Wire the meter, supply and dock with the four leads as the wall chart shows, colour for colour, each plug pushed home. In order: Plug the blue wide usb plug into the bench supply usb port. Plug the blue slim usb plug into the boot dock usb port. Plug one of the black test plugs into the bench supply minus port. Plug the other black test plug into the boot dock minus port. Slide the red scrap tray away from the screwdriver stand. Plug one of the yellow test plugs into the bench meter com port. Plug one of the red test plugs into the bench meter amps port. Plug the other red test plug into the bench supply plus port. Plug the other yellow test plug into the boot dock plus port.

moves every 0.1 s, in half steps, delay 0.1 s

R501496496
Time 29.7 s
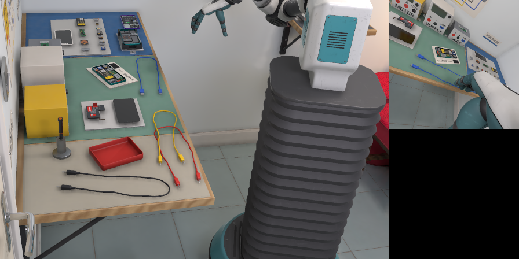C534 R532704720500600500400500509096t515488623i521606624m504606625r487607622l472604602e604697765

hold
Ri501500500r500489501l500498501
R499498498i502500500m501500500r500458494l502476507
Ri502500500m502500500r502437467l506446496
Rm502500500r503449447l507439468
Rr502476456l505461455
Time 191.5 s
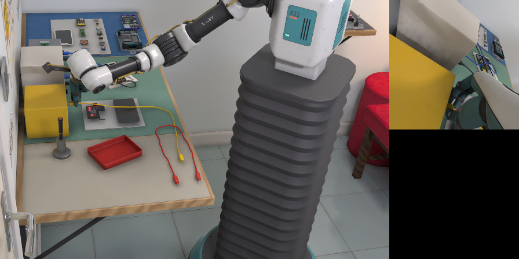C534 R421741641495600499482500598005t515536624i524557625m505555625r490543556l478542551e497695659

R489496493
R489496493
R489494493
R487494492
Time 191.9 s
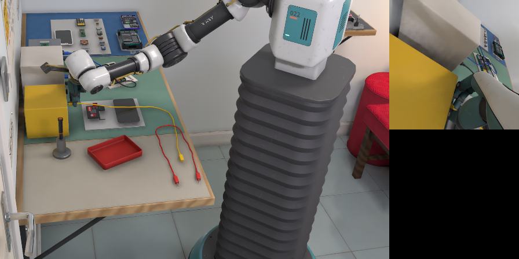C534 R420741641495600500483500598005t515536624i524557625m505555625r490543556l478542551e497695657

R486496490
R486496490
R488496491
R488496491
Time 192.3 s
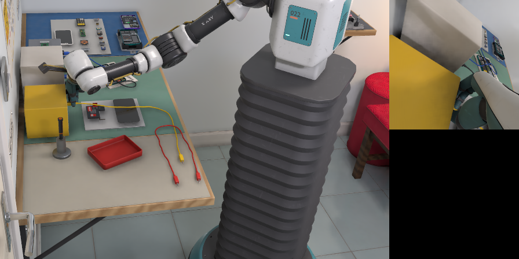C534 R419741641496600500483499599005t514536624i524557625m505555625r490543556l478542551e496695654

hold
hold
R495496493
R501496497
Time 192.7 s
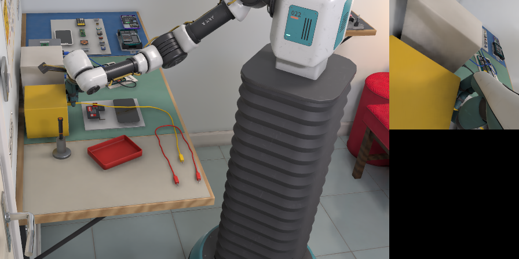C534 R419741641496600500483499599005t514536624i524557625m505556625r490543556l478542551e496694653

R504496501
R507498502
R509498501
hold
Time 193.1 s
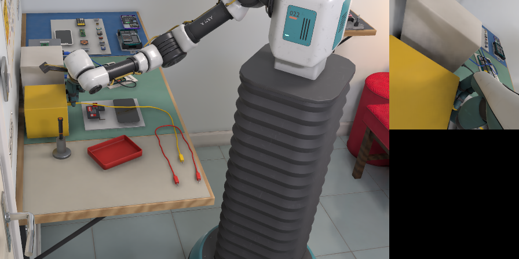C534 R419741641495600499482500598005t515536624i524557625m505555625r490543556l478542551e497695657

hold
R504496501
hold
Rt502521492i498490497m500491495r500500501l500499501
R502498499t501509496i499497498m500499497r500500503l501498504
Rt500496500i500506500m501508500r500498507l501498506
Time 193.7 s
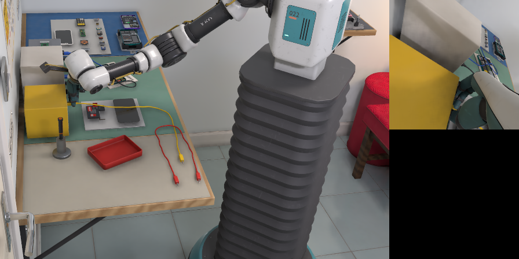C534 R419741641495600499482500598005t516536624i524557625m506555625r490543556l478542551e497695658

R501496502t499491500i500508500m500510500r500497508
Rt499490501i500508500m501510501r500498506
Rm500505501r500499503l500500502
R507488502501496502500t500498500i500501500r500500502
